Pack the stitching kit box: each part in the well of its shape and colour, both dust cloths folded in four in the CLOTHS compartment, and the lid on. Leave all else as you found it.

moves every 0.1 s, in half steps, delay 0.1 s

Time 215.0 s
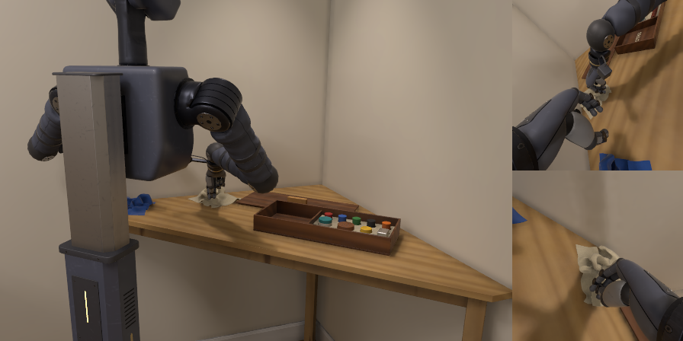C513 R458623667500600500488500599000t515557617i523550623m505542617r490543556l478542551e505579575 L417590653500600500407500463034t515478624i524428625m506428625r490460566l479461560e323566619

R498486489t499487503i501505502m500514506r500498507l501499504
R497480483t498477505i503509503m500518507r500498506l501498508
R498478482t498470505i502516503m500521507l501498506
R497478483t497478506i501508503m499518509r500500502l500499504
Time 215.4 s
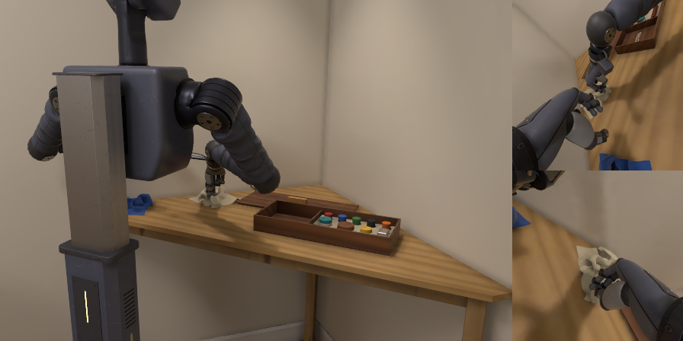C513 R458619664500600500488500599000t516542620i526559627m505554622r490540562l479540558e507580574 L417590653500600500407500463034t515478624i524428625m506428625r490460566l479461560e323566619

R497482488t498482503i500510501m500516504r500500502
R499490492i499506499m501509501r500500502l500500501
R501496496i499507499r500500502
Ri499503499r500500502
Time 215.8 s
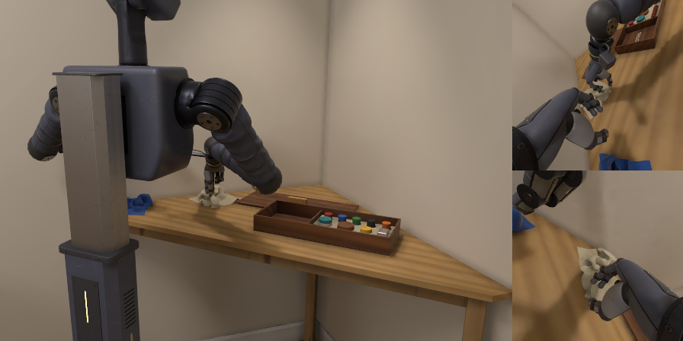C513 R457616662500600500488500599028t514525623i525568627m505569625r490540564l478539559e508580573 L417590653500600500407500463034t515478624i524428625m506428625r490460566l479461560e323566619

Rt501499501i499500499
hold
Rt501500501i499500499m501500500
Rt501497502i499505501m500496498
Rt500486503i497517502m499484487
Rt500474501i494528500m499474467
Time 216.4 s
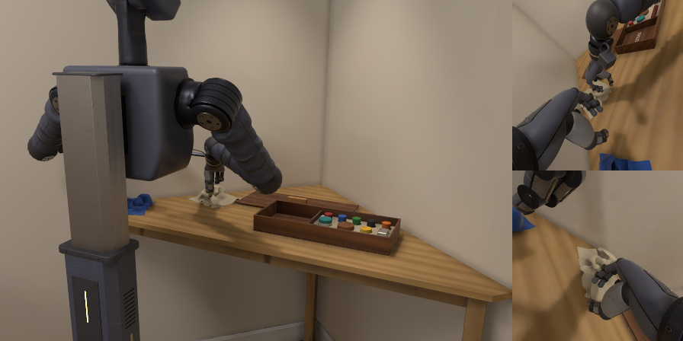C513 R457616662500600500488500599032t515523624i524571626m506569625r490540566l478539559e508580573 L417590653500600500407500463034t515478624i524428625m506428625r490460566l479461560e323566619

Rt500470498i493529497m500481462
Rt501478496i494519496m501492470
Rm501499482
hold
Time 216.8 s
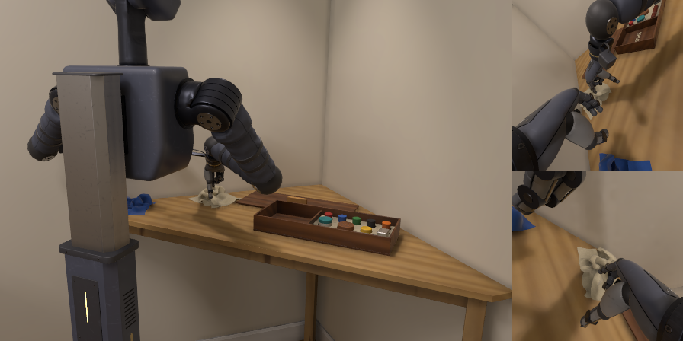C513 R457616662500600500488500599067t515491624i516604625m505544584r490540566l478539559e508580573 L417590653500600500407500463034t515478624i524428625m506428625r490460566l479461560e323566619

Rm500500495
Rt499500500i500499500
R499500502500498500500
R500502503500494500500t500504501i500497501
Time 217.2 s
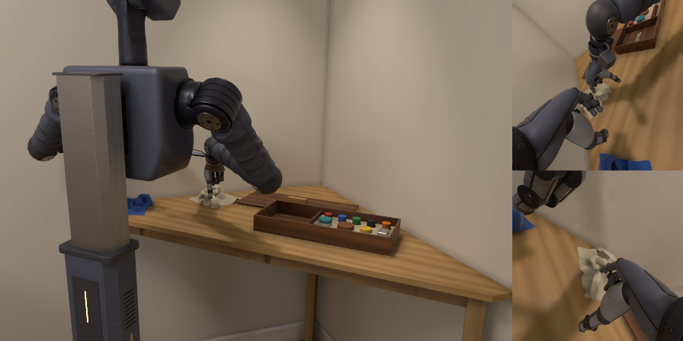C513 R457616662500600500488500599071t515488623i515605624m506544574r490540566l478539559e508580573 L417590653500600500407500463034t515478624i524428625m506428625r490460566l479461560e323566619

R499504504500490500500i500497501
R501506506500486500500t501508501i500492501
R500506507500484500500t500508502i500491502
R499508509500482500500t500518502i500482502m500500497r500500498l500500498
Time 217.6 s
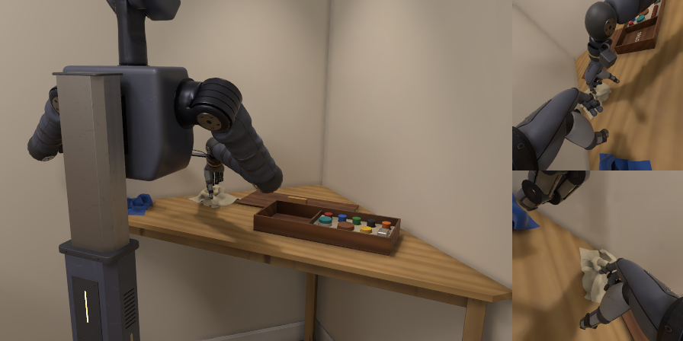C513 R457617663500600500481500598064t515493624i515600625m506544574r490540566l478539559e508579574 L417590653500600500407500463034t515478624i524428625m506428625r490460566l479461560e323566619

R496506509500478500500t500504500i500496500m501500500r500500501l501500500
R497506508502478501500t500503499i500497499m500500501r500500501
R499508509502480501500t500497499i500503499r500500501l500500501
R499508509500480500500t500514500i500486500m500500498r500500498l500500499
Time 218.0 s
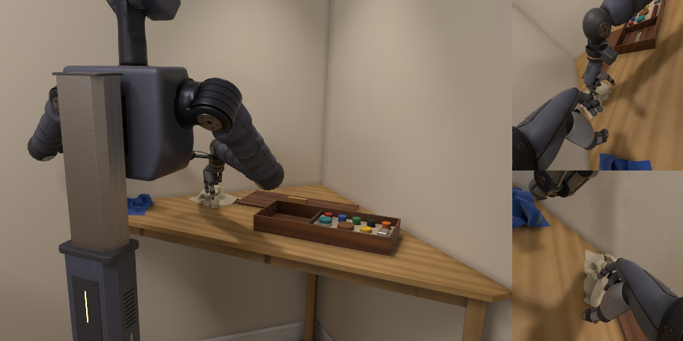C513 R456619665500600500464500593048t515503625i515589626m506544574r490540566l479539559e510576576 L417590653500600500407500463034t515478624i524428625m506428625r490460566l479461560e323566619

R499508509500480500500t500505500i500495500m500499500r499500500l500500501
R499508509500480500500t500509499i500491499m500500501r500500501l500500501
R499508509500480500500t500507499i500495499r500500501
R499506509500480500500t500509500
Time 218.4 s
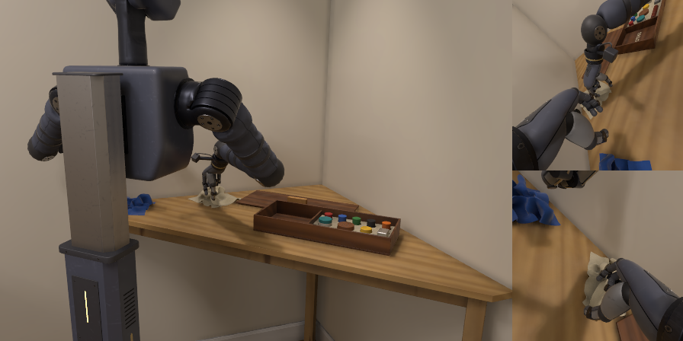C513 R456621667500600500450500587034t515512625i515580625m506543574r490540566l479539560e509574578 L417590653500600500407500463034t515478624i524428625m506428625r490460566l479461560e323566619

R500506507500482500500t500508500i500495500
R498506506502484501500t500503500i500496500
R499504504502488501500t500503500i500496500
R500502503500494500500i500498500
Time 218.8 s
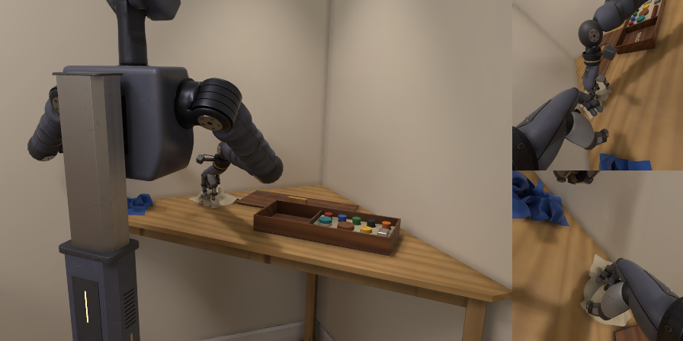C513 R456622668500600500440500580023t515521624i515574625m506544575r490540566l479539560e509573580 L417590653500600500407500463034t515478624i524428625m506428625r490460566l479461560e323566619

Rt501513497i501487497m500500498r500500498l500500498
Rt500502500i500498500m500500499r500500499l501500500
Rt500509498i500492498m500500499r500500499l501500499
Rt499495501i499504501m500500501r500500501l500500501
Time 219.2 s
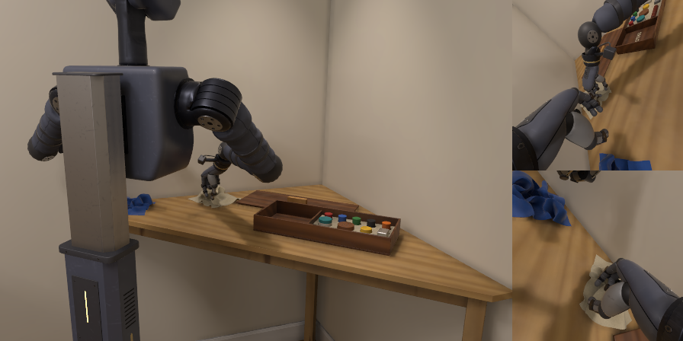C513 R456622669500600500438500578013t516527624i516567624m506544573r490540565l479539559e508573580 L417590653500600500407500463034t515478624i524428625m506428625r490460566l479461560e323566619

Ri499503501
hold
hold
hold
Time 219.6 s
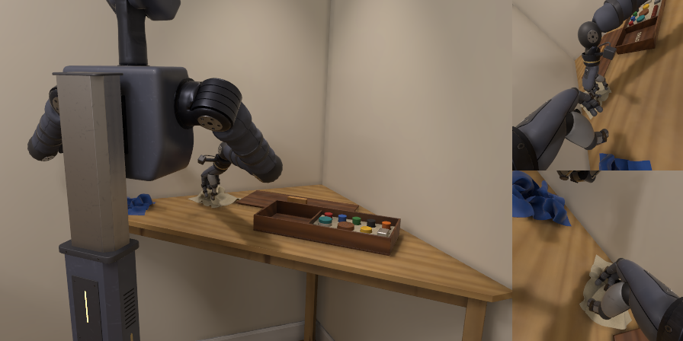C513 R456622669500600500438500578018t515524624i515570625m506544574r490540566l478539560e508573580 L417590653500600500407500463034t515478624i524428625m506428625r490460566l479461560e323566619

R500504500
R498508499
R498510499
R500510500
R500512500500498500500
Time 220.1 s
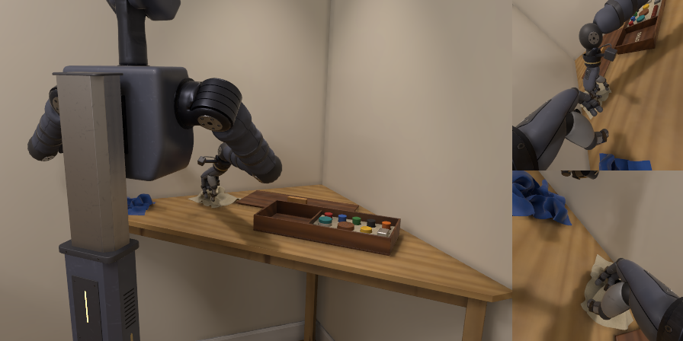C513 R456624669500600500438500578018t515524624i515570625m506544574r490540566l478539560e508573580 L417590653500600500407500463034t515478624i524428625m506428625r490460566l479461560e323566619

R500514500
R500514500
R498512499
R498512499
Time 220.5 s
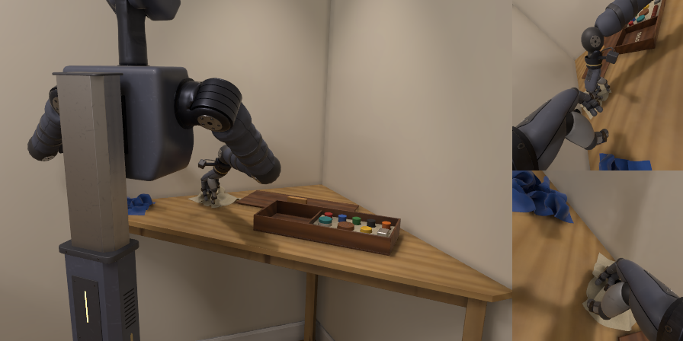C513 R456627669500600500437500578018t515524624i515570625m506544574r490540566l478539560e507574580 L417590653500600500407500463034t515478624i524428625m506428625r490460566l479461560e323566619

R500508500
R500504500
hold
hold
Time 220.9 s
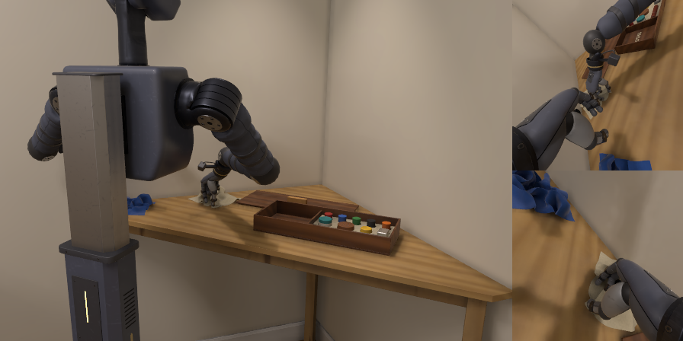C513 R456628669500600500437500578018t515524624i515570625m506544574r490540566l478539560e506574580 L417590653500600500407500463034t515478624i524428625m506428625r490460566l479461560e323566619

hold
R500500500
R500502500
R500504500
R500506500
R501506498
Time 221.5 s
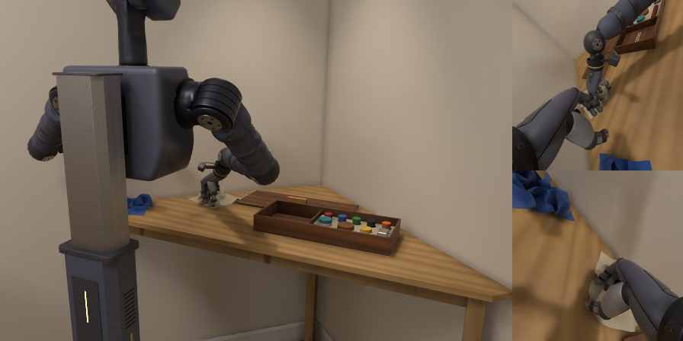C513 R456629669500600500437500578018t515524624i515570625m506544574r490540566l478539560e506574580 L417590653500600500407500463034t515478624i524428625m506428625r490460566l479461560e323566619

R501504498
R501506498t501504500i501496500
Rt501512498i501488498m500500498r500500498l501500498
Rt502520495i503481494m500500497r500500497
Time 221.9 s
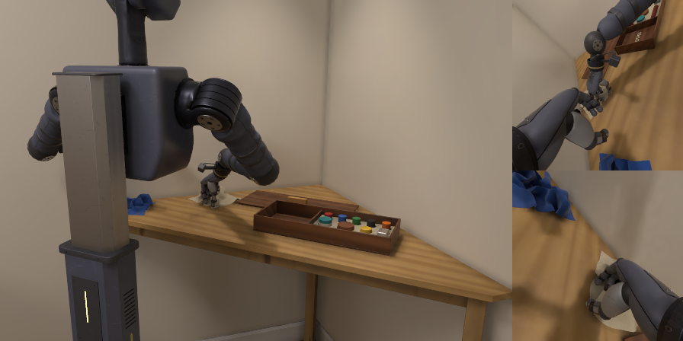C513 R456629669500600501437500578016t515525624i515568625m506544574r490540566l478539560e506575580 L417590653500600500407500463034t515478624i524428625m506428625r490460566l479461560e323566619

R500506500t502519495i502483495m500500497r500500497l501500497
Rt501513496i501489496m500500497r500500497
R500504500t500506499i500495499m500500497r500500497l501500497
Rt499503500i500497500m500500497r500500497
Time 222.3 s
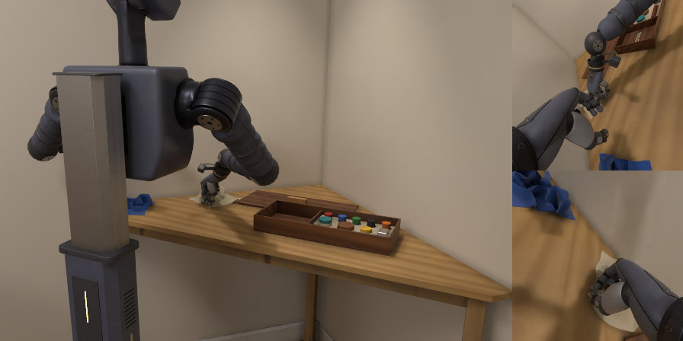C513 R455630669500600500437500578000t517539621i517555622m506544570r490540562l479539556e506575580 L417590653500600500407500463034t515478624i524428625m506428625r490460566l479461560e323566619

R503504500t499500501i500500501m500500497r500500497l500500498
R503506500t499498501i500501501m500500497r500501497l500500498
Rm500500497l500501498
R503506500498500499500t499497501i500502501m500500499r500501500l500500499
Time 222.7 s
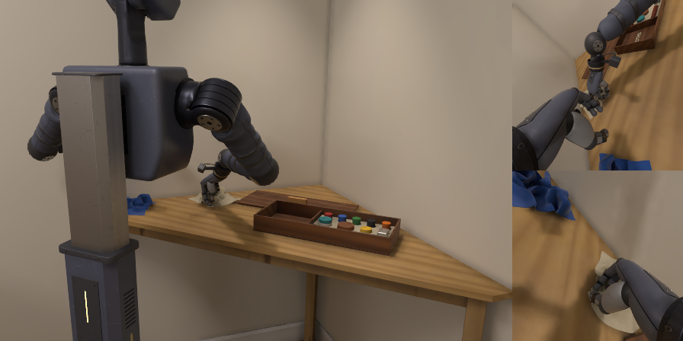C513 R455630669500600501437499578000t517539622i517555623m506544566r490540559l479540553e506575580 L417590653500600500407500463034t515478624i524428625m506428625r490460566l479461560e323566619

Rt499495502i499504502m500500502r500500502l500500502
Rt498493502i498506502m500500509r500499508l500499507
Rt498492502i498507502
R503506500t499498501i499502501
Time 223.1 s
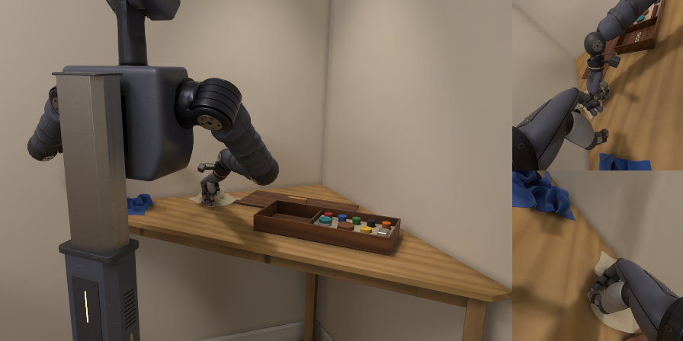C513 R455630669500600500437500578000t516537623i516556624m507543569r491540561l479539556e506575580 L417590653500600500407500463034t515478624i524428625m506428625r490460566l479461560e323566619

Rt500508498i501492498m500500499r500501499l500500499
Rt502517495i503485494m500500497r500500497l501500497
Rt502517494i503483493m500500497
Rt502516494m500500497r500500497l501501497
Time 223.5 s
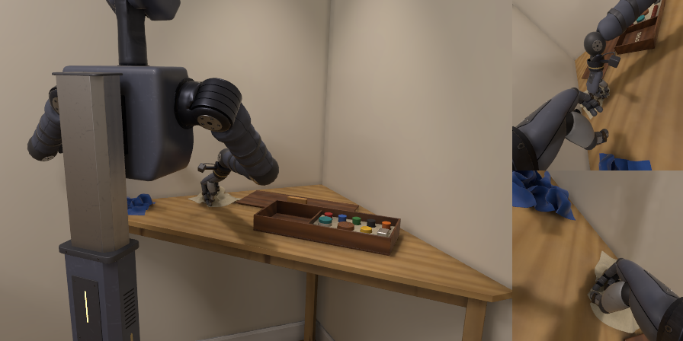C513 R455630669500600500437500578000t516540623i517555624m507544572r491540564l479539557e506575580 L417590653500600500407500463034t515478624i524428625m506428625r490460566l479461560e323566619

Rm500500497r500500497
Ri503484493m500500497l500500498
Rt502516494m500500497r499500497l500500498
Rm500500497l500500498
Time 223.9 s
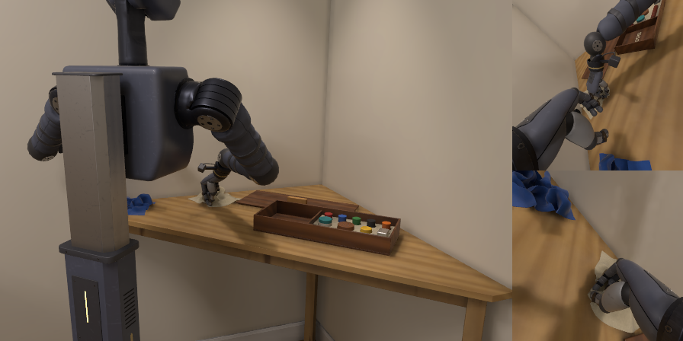C513 R455630669500600500437500578000t515540623i516555624m507544568r491540561l479540555e506575580 L417590653500600500407500463034t515478624i524428625m506428625r490460566l479461560e323566619

Rm500500497r500501497l500501498
Rm500500497r500501498l500501498
hold
R501504498m500501498r500501499l500501499
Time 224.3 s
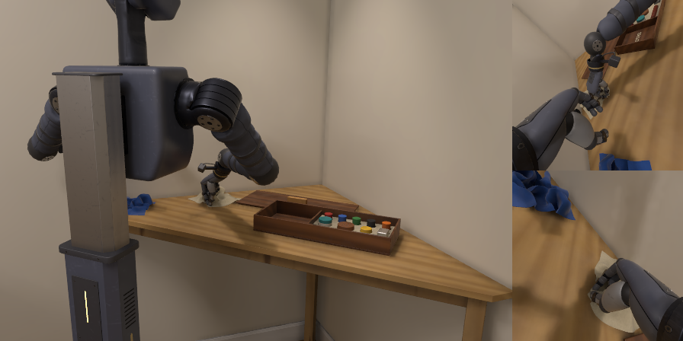C513 R456630669500600500437500578000t515540623i516555624m507544564r490541557l479541552e506575580 L417590653500600500407500463034t515478624i524428625m506428625r490460566l479461560e323566619

hold
Rr500501499l500501499
Rr499501499
Rr499502499
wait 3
R501502498
R501496498
R500492500i503483493
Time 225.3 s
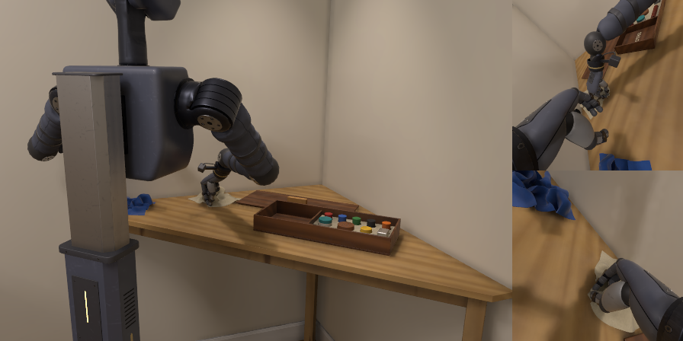C513 R456629669500600500437500578000t515540623i517555624m507545563r490543556l478542551e506575580 L417590653500600500407500463034t515478624i524428625m506428625r490460566l479461560e323566619

R500486500
R501482498
R501484496t502517493
R503488492
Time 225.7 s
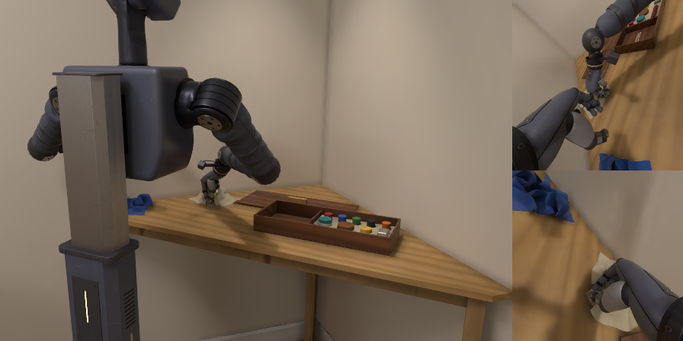C513 R456626669500600500437500578000t515540623i517555624m507545563r490543556l478542551e507574580 L417590653500600500407500463034t515478624i524428625m506428625r490460566l479461560e323566619

R503488490
R503488490
R501488488
R502490487
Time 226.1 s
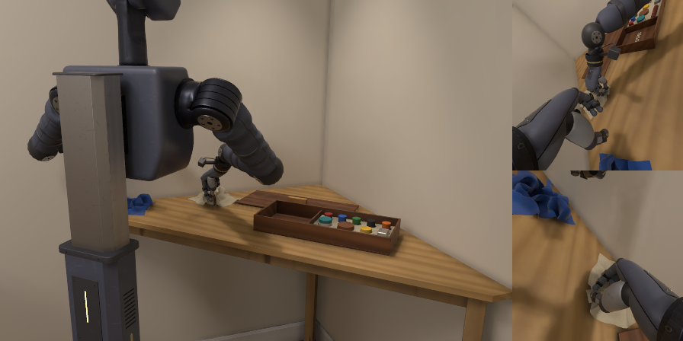C513 R456624666500600500437500578000t515540623i517555624m507545563r490543556l478542551e509574578 L417590653500600500407500463034t515478624i524428625m506428625r490460566l479461560e323566619

R504488488
R503488490
R501490491
R501492491
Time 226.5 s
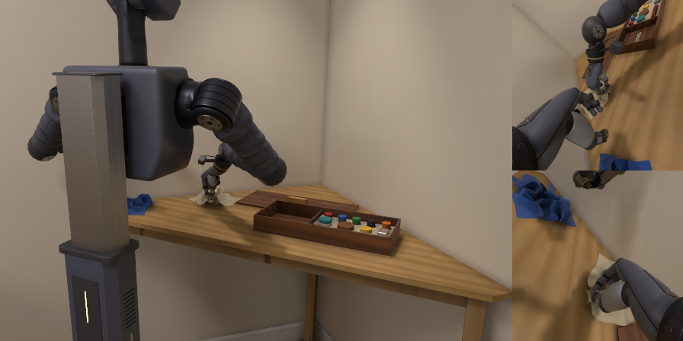C513 R457621664500600500437500578000t515540623i517555624m507545563r490543556l478542551e512574577 L417590653500600500407500463034t515478624i524428625m506428625r490460566l479461560e323566619

R502494494
R501496496
hold
hold
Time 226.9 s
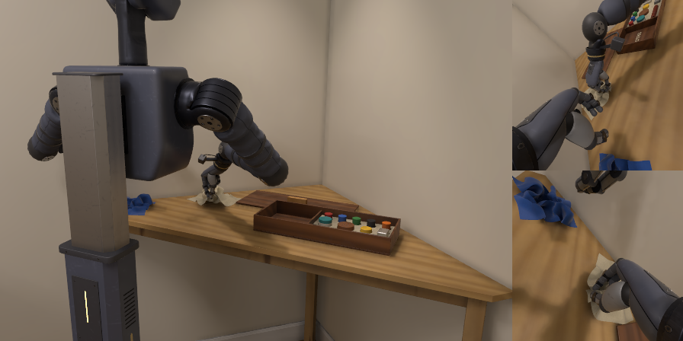C513 R457620663500600500437500578000t515540623i517555624m507545563r490543556l478542551e512574576 L417590653500600500407500463034t515478624i524428625m506428625r490460566l479461560e323566619

hold
R500498500
hold
hold
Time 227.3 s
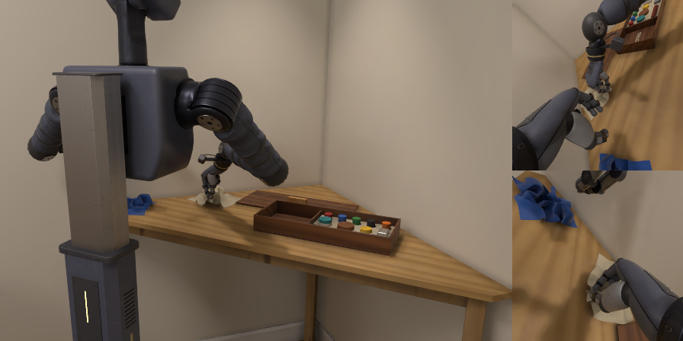C513 R457620663500600500437500578000t515540623i517555624m507545563r490543556l478542551e512574576 L417590653500600500407500463034t515478624i524428625m506428625r490460566l479461560e323566619

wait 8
R500500500
hold
hold
hold
hold
hold
hold
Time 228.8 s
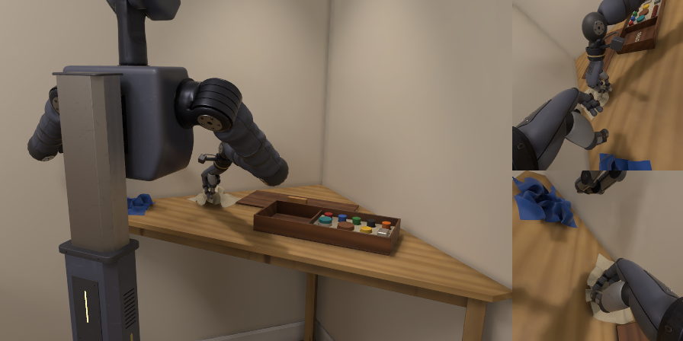C513 R457620663500600500437500578000t515540623i517555624m507545563r490543556l478542551e512574576 L417590653500600500407500463034t515478624i524428625m506428625r490460566l479461560e323566619

hold
hold
hold
hold
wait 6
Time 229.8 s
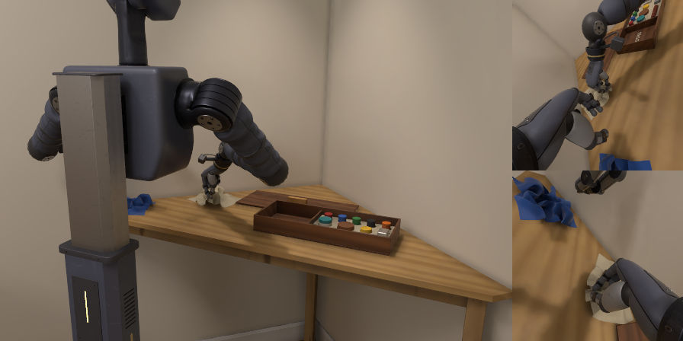C513 R457620663500600500437500578000t515540623i517555624m507545563r490543556l478542551e512574576 L417590653500600500407500463034t515478624i524428625m506428625r490460566l479461560e323566619

hold
hold
hold
hold
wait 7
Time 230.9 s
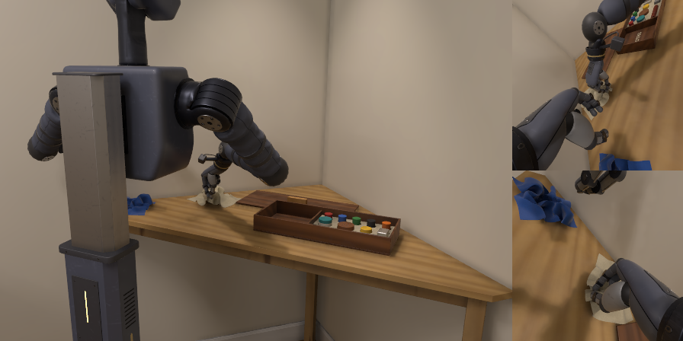C513 R457620663500600500437500578000t515540623i517555624m507545563r490543556l478542551e512574576 L417590653500600500407500463034t515478624i524428625m506428625r490460566l479461560e323566619

hold
hold
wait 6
R501500496
R503498492
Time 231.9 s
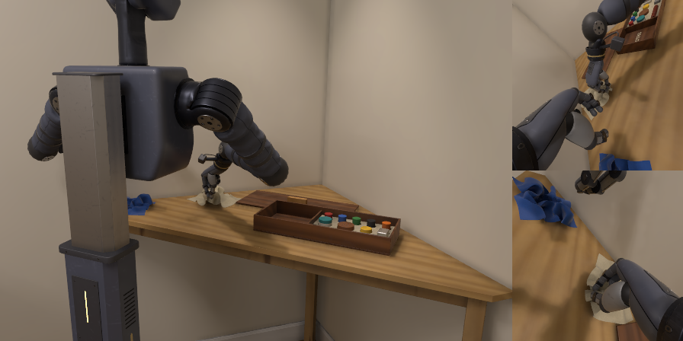C513 R457620663500600500437500578000t515540623i517555624m507545563r490543556l478542551e513574576 L417590653500600500407500463034t515478624i524428625m506428625r490460566l479461560e323566619

R505498486
R505496479
R507496473
R508496471
